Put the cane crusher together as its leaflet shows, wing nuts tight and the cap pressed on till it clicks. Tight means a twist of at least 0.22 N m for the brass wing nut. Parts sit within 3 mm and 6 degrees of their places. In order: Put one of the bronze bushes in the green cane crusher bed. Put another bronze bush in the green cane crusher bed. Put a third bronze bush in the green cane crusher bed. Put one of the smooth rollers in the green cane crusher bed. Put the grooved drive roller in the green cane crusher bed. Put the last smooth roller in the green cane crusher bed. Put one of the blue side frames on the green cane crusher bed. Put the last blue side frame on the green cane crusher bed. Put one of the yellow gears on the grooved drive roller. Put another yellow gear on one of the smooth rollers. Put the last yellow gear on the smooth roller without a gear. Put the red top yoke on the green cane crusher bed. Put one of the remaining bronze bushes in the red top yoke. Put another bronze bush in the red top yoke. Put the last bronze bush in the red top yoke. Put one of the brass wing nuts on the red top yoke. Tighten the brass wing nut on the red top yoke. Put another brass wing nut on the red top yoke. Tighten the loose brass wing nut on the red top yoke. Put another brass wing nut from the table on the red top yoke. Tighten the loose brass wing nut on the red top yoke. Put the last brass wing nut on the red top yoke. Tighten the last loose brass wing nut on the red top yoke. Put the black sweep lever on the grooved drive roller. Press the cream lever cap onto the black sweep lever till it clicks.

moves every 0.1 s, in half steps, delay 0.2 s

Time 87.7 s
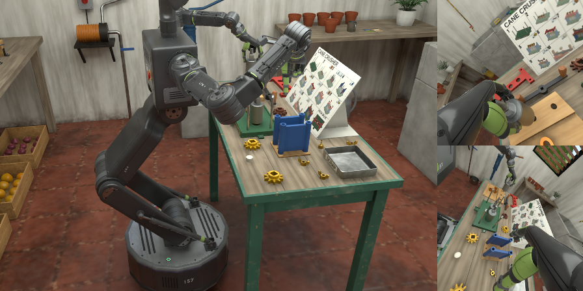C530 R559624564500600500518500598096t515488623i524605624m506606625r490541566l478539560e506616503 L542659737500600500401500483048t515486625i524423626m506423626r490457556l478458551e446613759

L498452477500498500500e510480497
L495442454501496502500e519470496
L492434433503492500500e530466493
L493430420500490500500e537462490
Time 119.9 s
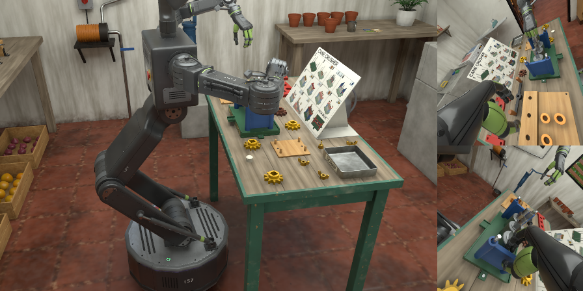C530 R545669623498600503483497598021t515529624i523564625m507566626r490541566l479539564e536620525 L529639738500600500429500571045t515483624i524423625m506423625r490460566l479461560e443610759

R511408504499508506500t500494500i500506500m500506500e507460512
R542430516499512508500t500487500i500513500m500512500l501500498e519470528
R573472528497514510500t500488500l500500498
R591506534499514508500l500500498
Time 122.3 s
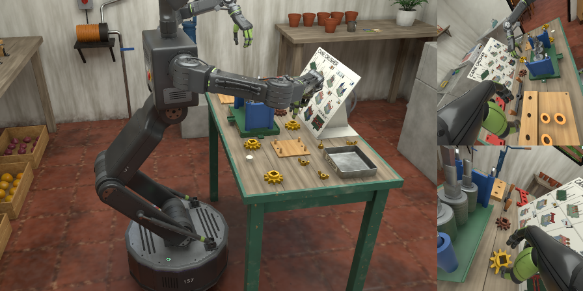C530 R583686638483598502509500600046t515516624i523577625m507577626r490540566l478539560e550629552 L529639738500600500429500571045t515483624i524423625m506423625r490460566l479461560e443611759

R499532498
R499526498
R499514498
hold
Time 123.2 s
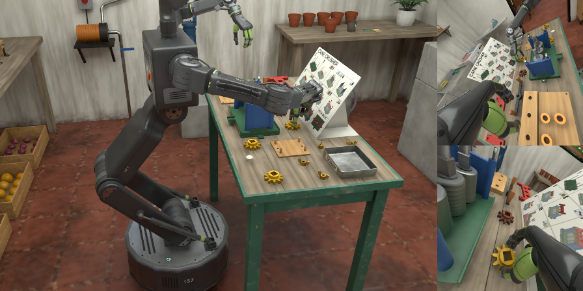C530 R584695639482598502510500599042t515518624i523575625m507575626r490540566l478539560e549634553 L529639738500600500429500571045t515483624i524423625m506423625r490460566l479461560e443611759

Rt500504500i500495500m500494500
Rt500499500i500495500m500494500
Ri500497500m500499499
Rt500509498i500497499m499496498r500500499
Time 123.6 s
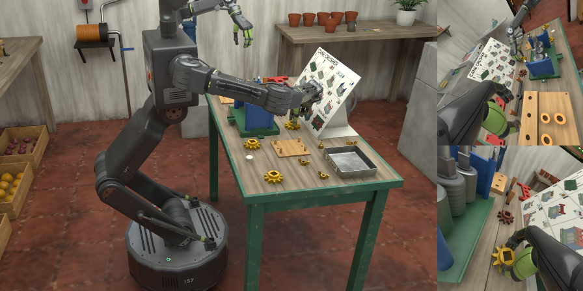C530 R584695639483598502510500599033t515521625i523570626m507569626r490540566l478539560e549634553 L529639738500600500429500571045t515483624i524423625m506423625r490460566l479461560e443611759

R498496497t501519496i500495498m499493497r500500497l501501497
Rt502524494i499492497m499490496
R499490498r500500497
R499470498i499491498m500489496r500500497l501501498
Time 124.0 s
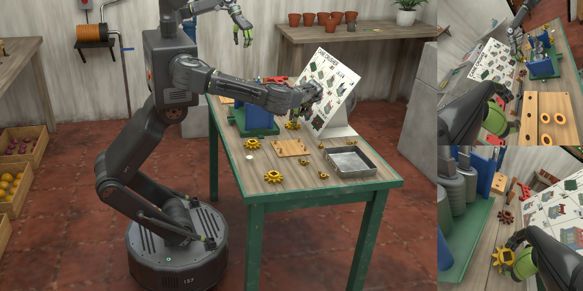C530 R583695638482598502510500599031t515522624i524568625m506568625r490540564l479540557e549634553 L529639738500600500429500571045t515483624i524423625m506423625r490460566l479461560e443611759

R499450498t502520495l501500498
R500444497r500500497l500500498
R500448497t501520495r500500497l500500498
R499468498e501482502
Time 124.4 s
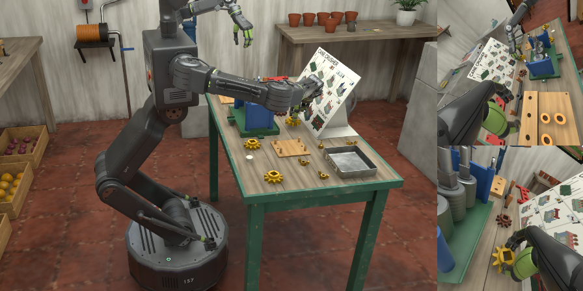C530 R584687638483598502510500599030t515523624i524568625m506568625r490540561l479540555e550630552 L529639738500600500429500571045t515483624i524423625m506423625r490460566l479461560e443611759

R499486498r500501497l500501498e501486502
Re501494502
hold
Rr500501498l500501498
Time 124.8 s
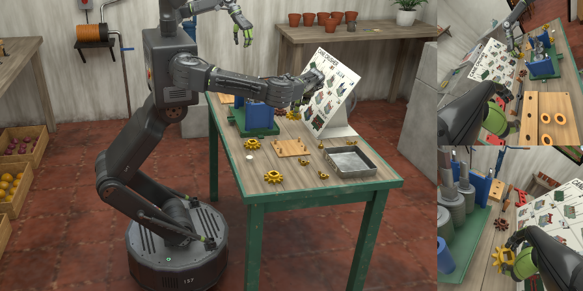C530 R584684638482598502510500599030t515523624i524568625m506568625r490541558l478541553e550628552 L529639738500600500429500571045t515483624i524423625m506423625r490460566l479461560e443611759

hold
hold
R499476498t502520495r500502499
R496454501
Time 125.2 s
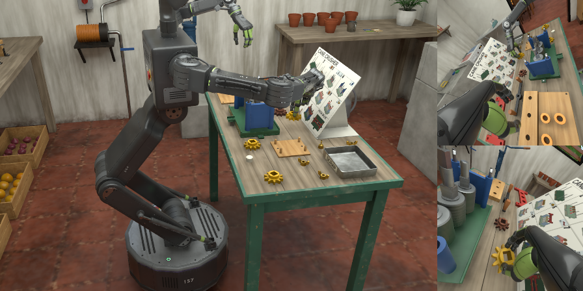C530 R583683638483598502510500599030t515523624i524568625m506568625r490542556l478542551e550627552 L529639738500600500429500571045t515483624i524423625m506423625r490460566l479461560e443610759

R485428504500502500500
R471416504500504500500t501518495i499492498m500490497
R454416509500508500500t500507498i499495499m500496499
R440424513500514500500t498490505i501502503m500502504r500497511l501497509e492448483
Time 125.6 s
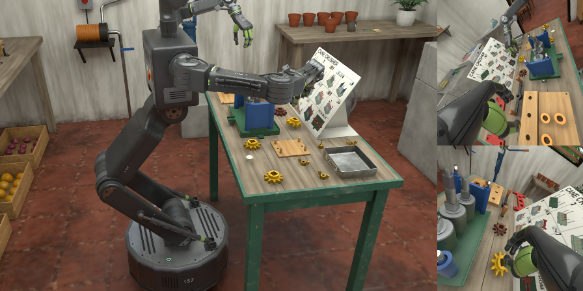C530 R580670640483598503512499599002t517542619i523559623m506557622r490543555l478542551e549621550 L529639738500600500429500571045t515483624i524423625m506423625r490460566l479461560e443610759

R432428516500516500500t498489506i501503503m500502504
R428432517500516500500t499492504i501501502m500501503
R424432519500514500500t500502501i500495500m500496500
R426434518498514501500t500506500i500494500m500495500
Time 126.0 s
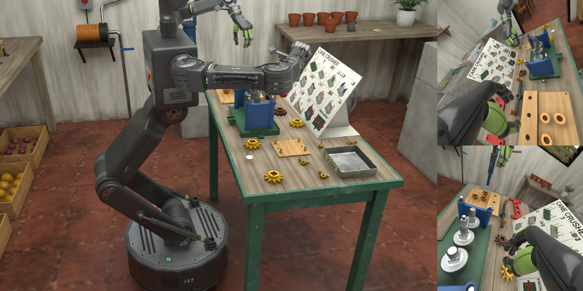C530 R566654643483599504522499598011t515533624i524560626m506558625r490540566l479539559e547610545 L529639738500600500429500571045t515483624i524423625m506423625r490460566l479461560e443611759

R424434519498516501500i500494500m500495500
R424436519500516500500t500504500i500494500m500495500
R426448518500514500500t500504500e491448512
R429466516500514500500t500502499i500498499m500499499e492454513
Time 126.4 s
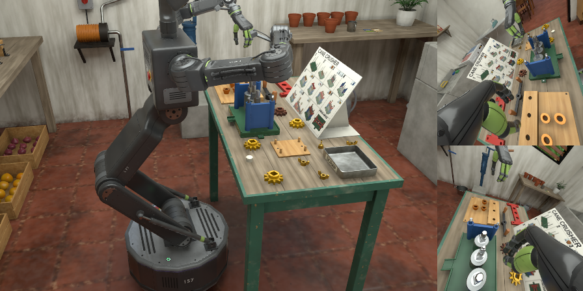C530 R550640648484599506533500594000t515539624i524554626m506552625r490540566l479539560e545600546 L529639738500600500429500571045t515483624i524423625m506423625r490460566l479461560e443611759

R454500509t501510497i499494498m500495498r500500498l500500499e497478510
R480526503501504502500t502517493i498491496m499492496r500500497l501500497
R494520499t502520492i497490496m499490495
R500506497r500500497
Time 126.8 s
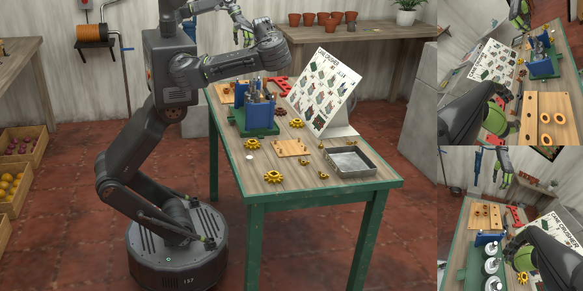C530 R539639651484598507539500592000t515543624i524550625m506550625r490540565l479539559e544594548 L529639738500600500429500571045t515483624i524423625m506423625r490460566l479461560e443610759

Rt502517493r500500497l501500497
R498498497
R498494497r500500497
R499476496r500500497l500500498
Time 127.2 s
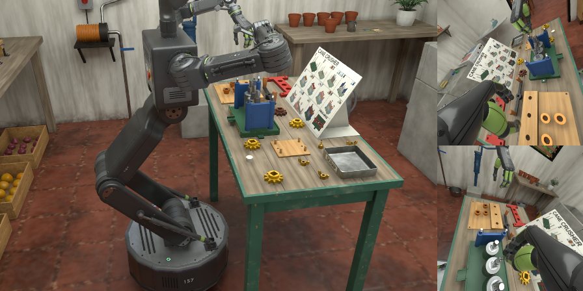C530 R539640650484598507539500592000t515544623i523550625m506549624r490540561l480539555e544595548 L529639738500600500429500571045t515483624i524423625m506423625r490460566l479461560e443610759

R499462488m500493496
R495476456500496500500t502506497i500500499m500501499r499500500l500501500
R491500424500492500500t500487501i502517502m500513501r500500502l500500502
R490526407500490500500t500476501i502526501m500522501r500500506l500501504
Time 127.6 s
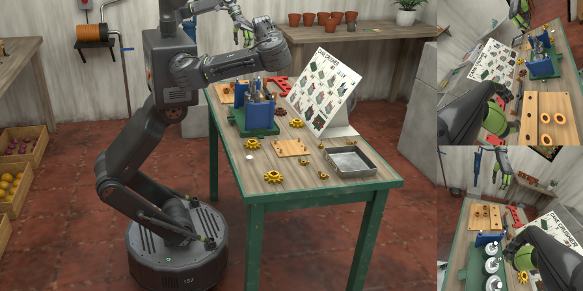C530 R539635647484598507538500592000t515544623i523551625m506550624r490540559l479539553e543595544 L529639738500600500429500571045t515483624i524423625m506423625r490460566l479461560e443610759

R491544404500490500500t500474502i501520500m500525501r500500505l500500504e459546413
R488550404501490502500t500481501i499514499l500500503e448548414
R487550407500490503500t500491500r500500502l500499502e440548417
R487550407498492501500r500500502l500500502
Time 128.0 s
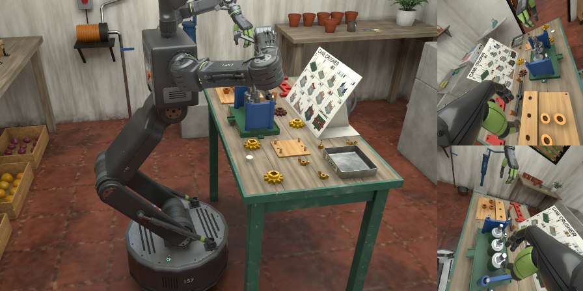C530 R538644626484598506532499595039t515520625i525574626m506575625r490540564l479539558e533604525 L529639738500600500429500571045t515483624i524423625m506423625r490460566l479461560e443610759

R489552408500492500500
R489558413500490500500l500500501
R490566420498490501500
R493572438498492501500
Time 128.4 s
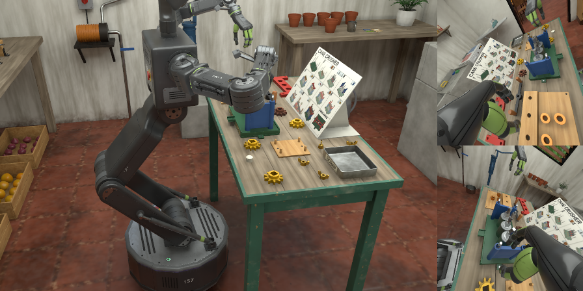C530 R536656607483598505526499597046t515516624i524577626m506577625r490540566l479539559e517615509 L529639738500600500429500571045t515483624i524423625m506423625r490460566l479461560e443610759

R495578456
R497582472
R496580485
R498566494
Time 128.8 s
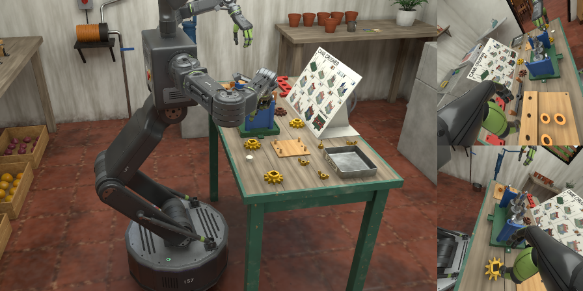C530 R535673596482598504522500597046t515516624i524577626m506577625r490540566l478539560e508620503 L529639738500600500429500571045t515483624i524423625m506423625r490460566l479461560e443610759

R498548497
R499524498
hold
hold
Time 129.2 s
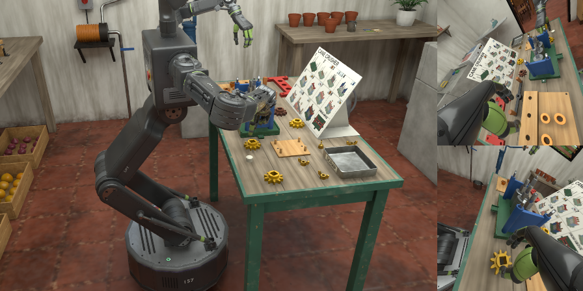C530 R535684596483598504522500597046t515516624i524577626m506577625r490540566l478539560e508622503 L529639738500600500429500571045t515483624i524423625m506423625r490460566l479461560e443610759

R499498498
R500502500
R503514500
R506526501
R506534501
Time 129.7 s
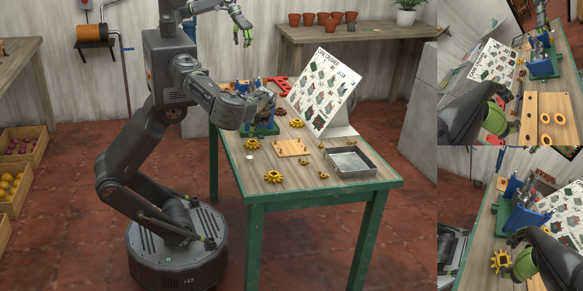C530 R535686596483598504522500597046t515516624i524577626m506577625r490540566l478539560e509622504 L529639738500600500429500571045t515483624i524423625m506423625r490460566l479461560e443610759

R504536499
R502532499
R499528498
R499516498
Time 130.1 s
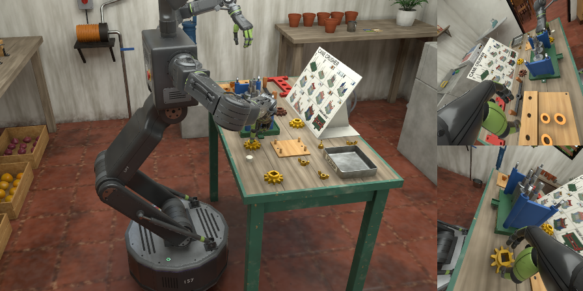C530 R537693596482598504522500597046t515516624i524577626m506577625r490540566l478539560e511624505 L529639738500600500429500571045t515483624i524423625m506423625r490460566l479461560e443610759

hold
hold
Rt500505500i500495500m500495500
hold
Rt500505500i500494500m500495500
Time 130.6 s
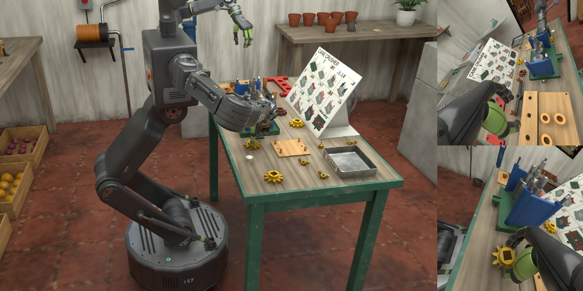C530 R537696596483598504522500597045t515517624i524577626m506577625r490540566l478539560e512624505 L529639738500600500429500571045t515483624i524423625m506423625r490460566l479461560e443610759

Rt500505500i500494500m500495500
Rt500504500i500494500m500495500
Rt500504500i500497500m500495500
Rt500503499i500497499m500499499
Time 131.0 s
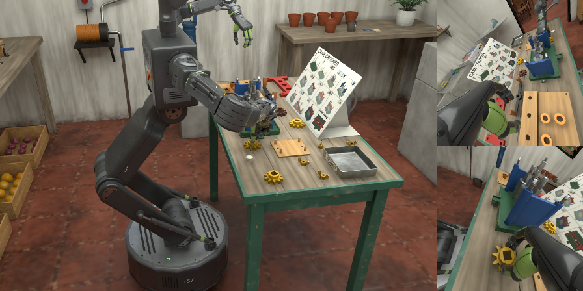C530 R537696596483598504522500597033t515522625i524570626m506570626r490540566l478539560e512624505 L529639738500600500429500571045t515483624i524423625m506423625r490460566l479461560e443610759

R499498498t501511497i499494498m500496498r500501498l500500498
R499496498t501519495i499490497m500493497r500500497l501500497
Rt501521494i498489497m500491497
R498490501t502520495m500491497r500500497l501501497
R498472501r500500497
R499454498t502516496m500491497l501500498
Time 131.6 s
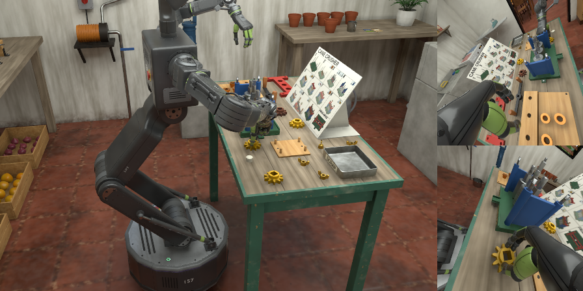C530 R537695596483598504522500597027t515526623i524568625m506569625r490540563l479539557e512624505 L529639738500600500429500571045t515483624i524423625m506423625r490460566l479461560e443610759

R499446498t501513496r500500497l500500498
R500448500t501508498i500496499m500495498l500500498
R498466501t501510497i500495499m500494498r500500497l500500498
Rt501513497m500493498r500501497l500501498
